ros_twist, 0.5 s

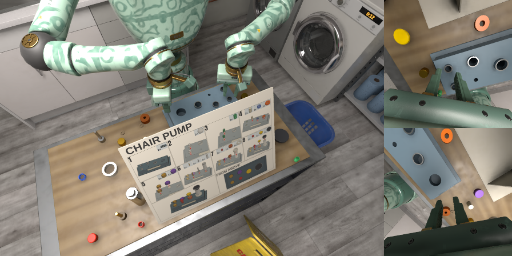R 438 -164 150, 0 0 -100, 92 -40 0, 23. L 453 78 95, 1 0 -100, -53 -85 0, 29. Base. Camera 850 -250 729, -45 19 -87, 43 90 -3

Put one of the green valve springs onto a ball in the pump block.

right_twist: {linear: {x: 0.000, y: 0.000, z: 0.000}, angular: {x: 0.00, y: 0.00, z: 0.00}}
right_gripper: {position: 0.023}
left_twist: {linear: {x: -0.154, y: 0.103, z: -0.010}, angular: {x: 0.00, y: 0.01, z: -0.38}}
left_gripper: {position: 0.029}
cmd_vel: {linear: {x: 0.000, y: 0.000}, angular: {z: 0.000}}
